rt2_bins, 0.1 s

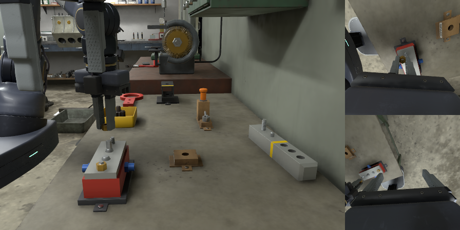R 531 -251 273, 0 0 -100, 0 -100 0, 110. L 416 29 111, -1 0 -100, 99 -10 -1, 16. Camera 722 -527 313, -25 93 -28, 97 26 -1

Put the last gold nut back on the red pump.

0 128 128 128 128 128 128 0 130 129 124 128 128 139 255
